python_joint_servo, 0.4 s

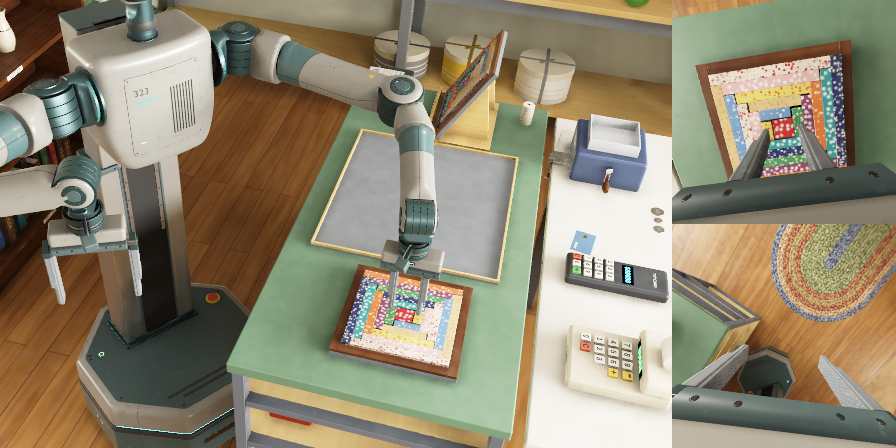R joints 102 65 -85 119 -78 101 -97, 492 -362 270, -1 0 -100, -47 -88 0, 128. L joints 87 30 -101 72 -88 77 -13, 729 236 56, 0 0 -100, -81 -58 0, 52. Torso joints 722. Base. Camera 1557 -725 1341, -57 51 -64, 64 77 4
right.servo_j([1.776, 1.137, -1.491, 2.085, -1.361, 1.760, -1.685])
right.gripper.move(0.128)
left.servo_j([1.521, 0.532, -1.766, 1.249, -1.543, 1.342, -0.230])
left.gripper.move(0.052)
torso.move(0.722)
base.move(0.000, 0.000, 0.000)

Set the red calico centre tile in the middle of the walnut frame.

left.servo_j([1.658, 0.601, -1.724, 1.409, -1.483, 1.477, -0.150])
left.gripper.move(0.089)
